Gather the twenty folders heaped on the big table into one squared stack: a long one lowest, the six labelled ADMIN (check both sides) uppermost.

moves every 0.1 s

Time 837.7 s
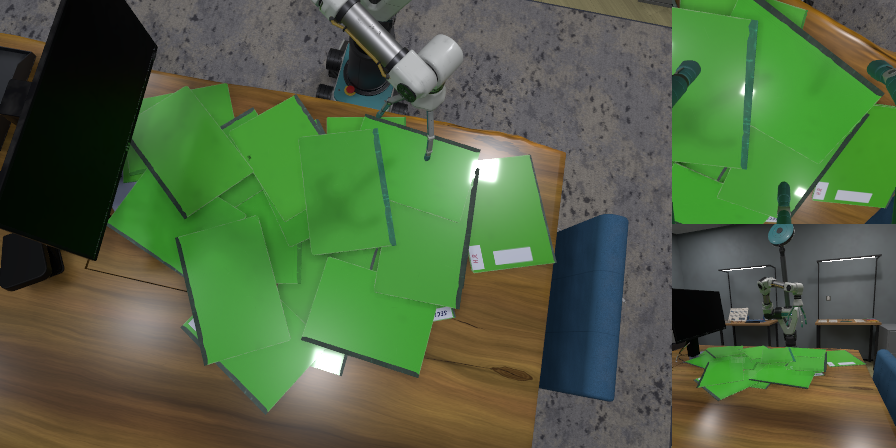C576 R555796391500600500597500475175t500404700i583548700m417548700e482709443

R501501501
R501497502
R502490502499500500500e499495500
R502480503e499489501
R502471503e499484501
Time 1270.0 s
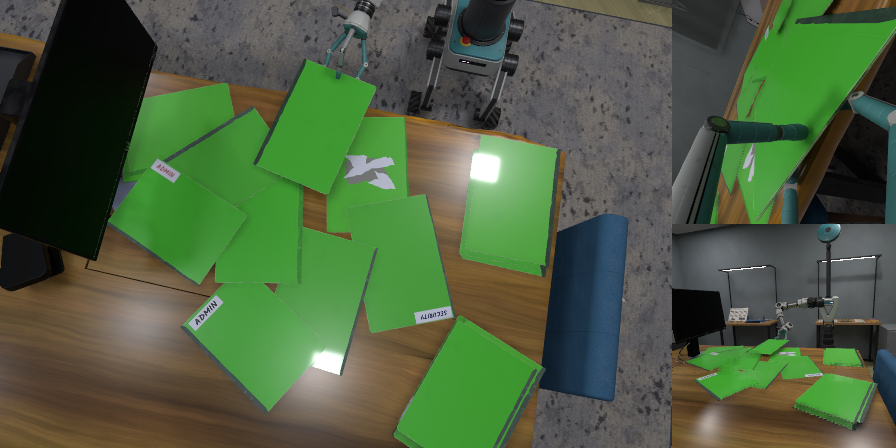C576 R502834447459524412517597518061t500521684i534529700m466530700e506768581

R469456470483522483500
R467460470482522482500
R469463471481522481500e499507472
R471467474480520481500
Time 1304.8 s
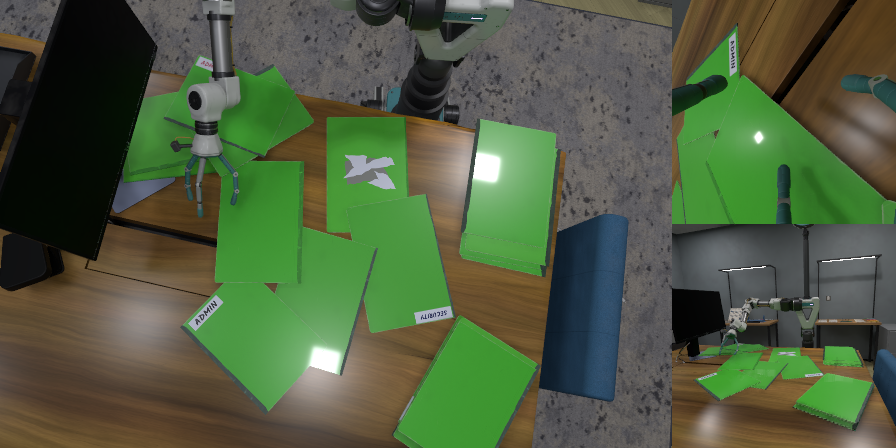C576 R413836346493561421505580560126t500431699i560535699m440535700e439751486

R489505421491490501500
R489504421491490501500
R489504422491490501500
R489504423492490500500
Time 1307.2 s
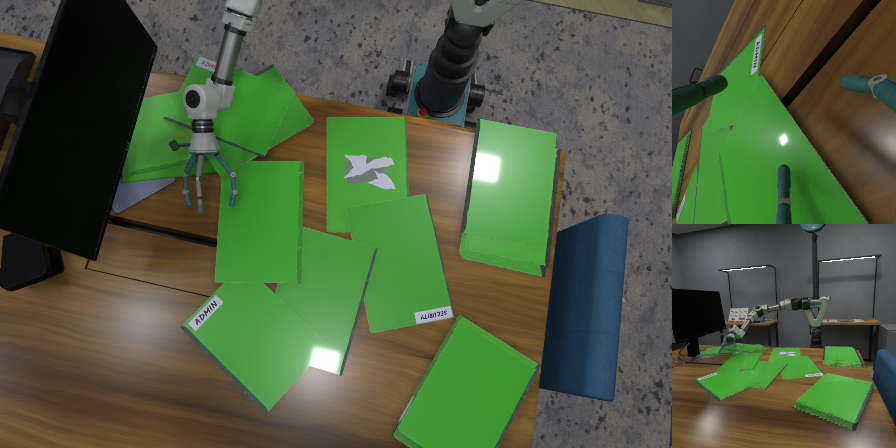C576 R413839354499545411500589545126t500431699i560535699m440535700e459771486

B446539468
B444540467
B443541466
B443540466
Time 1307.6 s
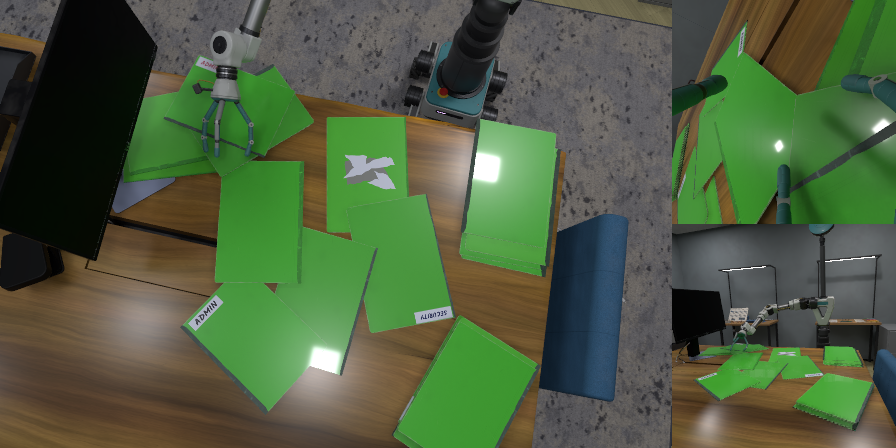C576 R423838395490545411505589545126t500431699i560535699m440535700e482771521

B444540467
B446539468
B448537469
B451535471
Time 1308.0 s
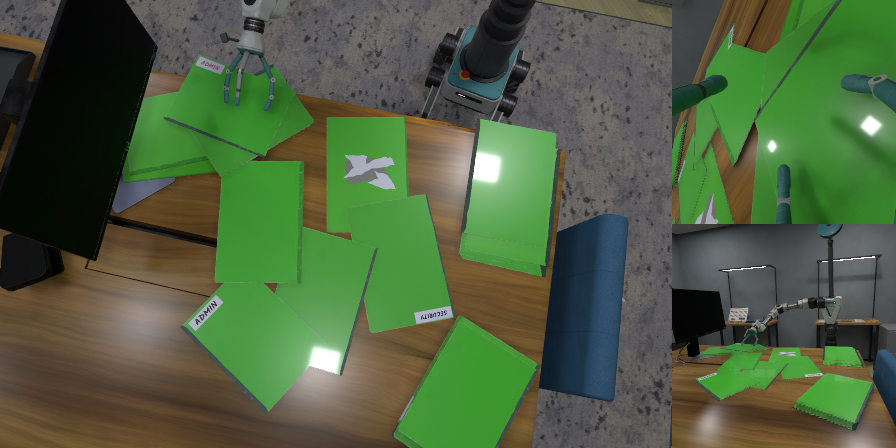C576 R436838432481545413509589544126t500431699i560535699m440535700e508771552

B454532473
B459529475
B464525478
B469522482
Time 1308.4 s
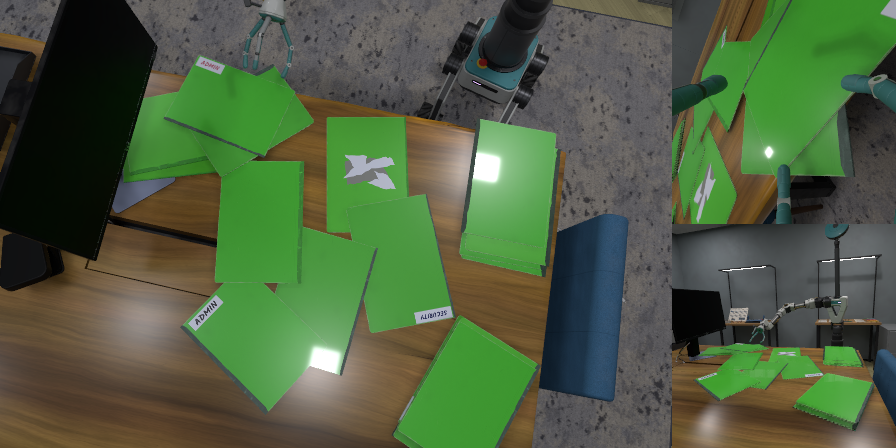C576 R448838459475545414512589543126t500431699i560535699m440535700e529771575

B475518486
B481513489
B487508492
B494504496
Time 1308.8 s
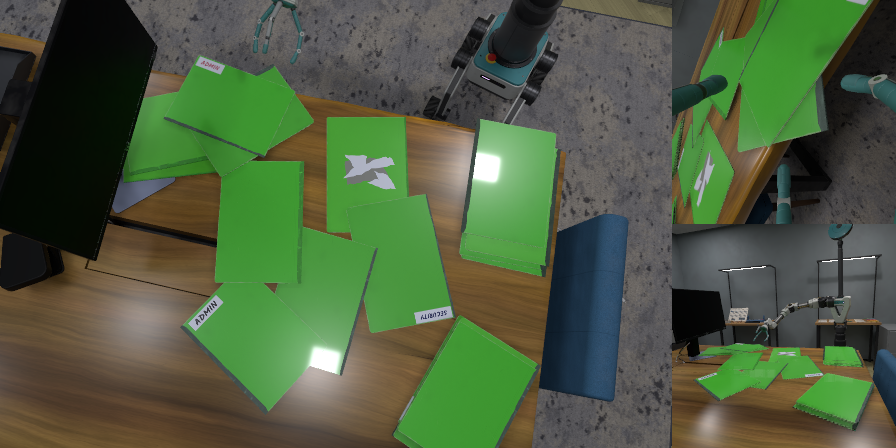C576 R454838471472545415514589543126t500431699i560535699m440535700e540771585

hold
hold
hold
hold
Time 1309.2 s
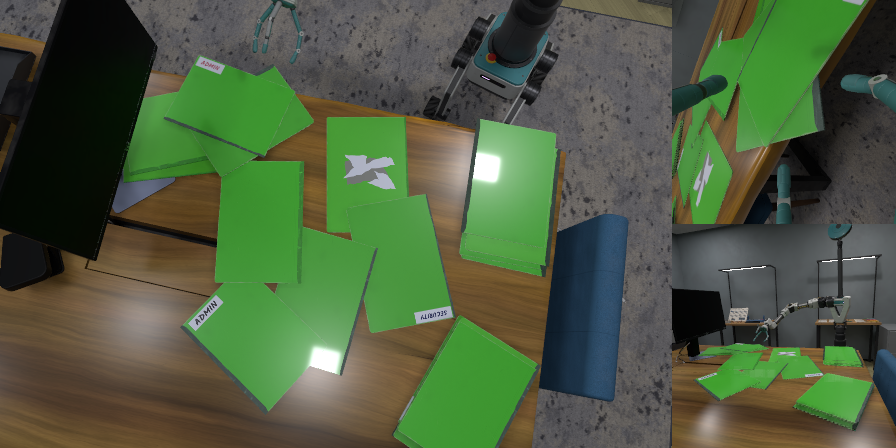C576 R453839471472545415514589543126t500431699i560535699m440535700e541771585

hold
hold
hold
hold
R514496503503493500500
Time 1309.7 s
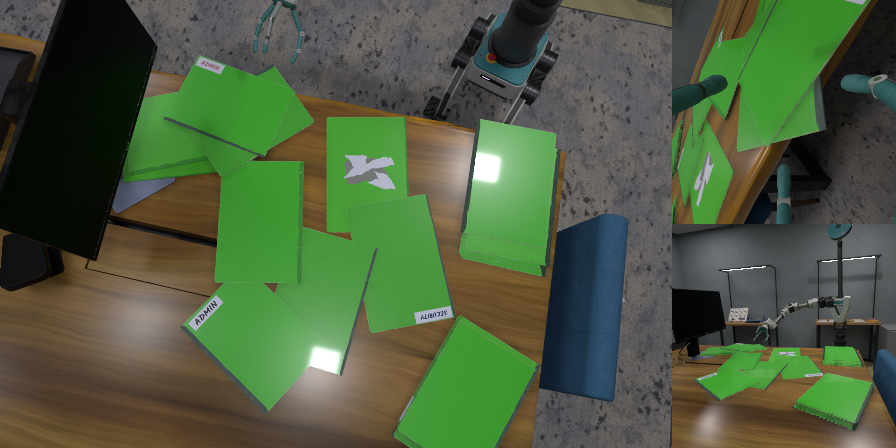C576 R454839470472545415514589543126t500431699i560535699m440535700e541771585

R527492507505486499500
R544487512509477498500
R556485515512471498500
R563485516515467499500
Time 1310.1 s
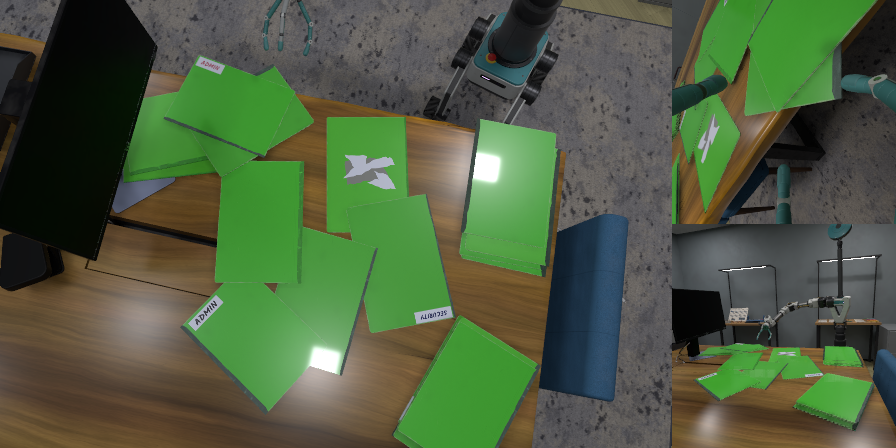C576 R467835473491552415504585552126t500431699i560535699m440535700e541767588

R566485518516465500500
R568485518516464502500
R569484517516464503500
R570483516516464504500
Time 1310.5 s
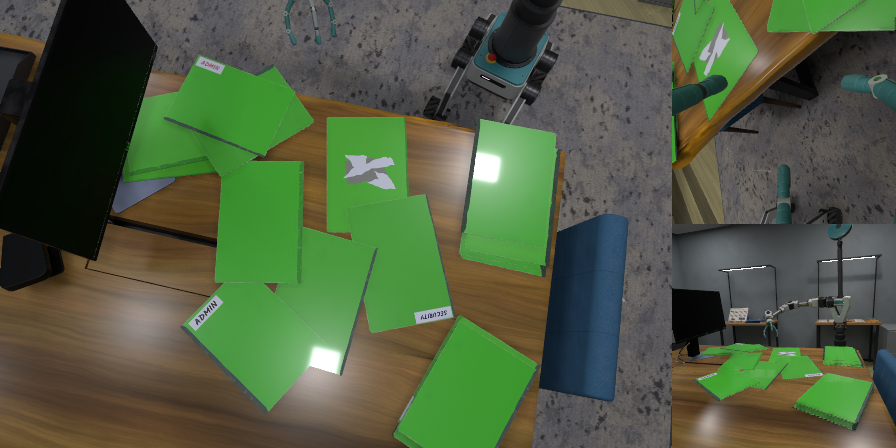C576 R491831479521566428479575563126t500431699i560535699m440535700e541762591

R570482515515464506500
R570482514514464507500
R571483514513463509500
R571483513511464510500
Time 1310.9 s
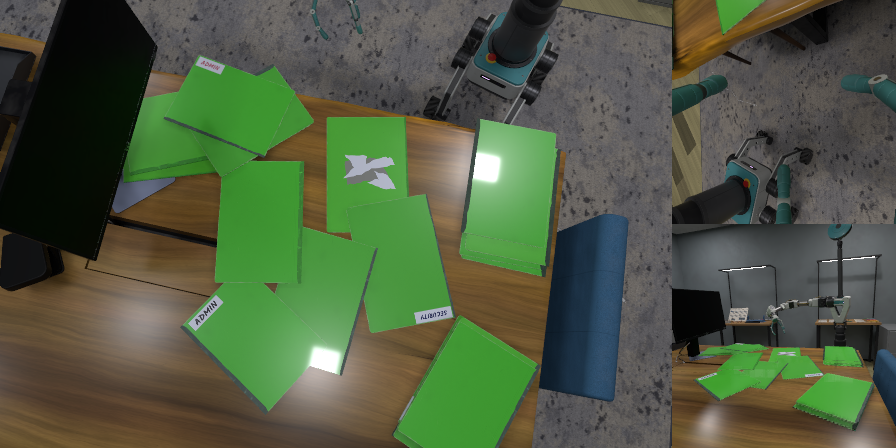C576 R515826486539579453448561559126t500431699i560535699m440535700e541759591

R568484513510466510500
R558486511508471509500
R545489509506477507500
R528493505503486504500
